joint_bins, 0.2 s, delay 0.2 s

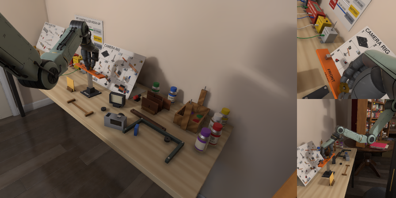R joints -77 32 82 -1 -78 2, 224 684 990, -1 0 -100, 26 96 0, 19, tips 18 35 148, 30 74 150, 7 72 149, -13 52 67. Torso joints 719. Base. Camera 405 -323 1354, 18 85 -50, 98 -15 11

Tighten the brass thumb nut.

117 135 115 93 114 187 9 128 128 128 128 128 128 128 128 128 128 128 128 128 128 128 128
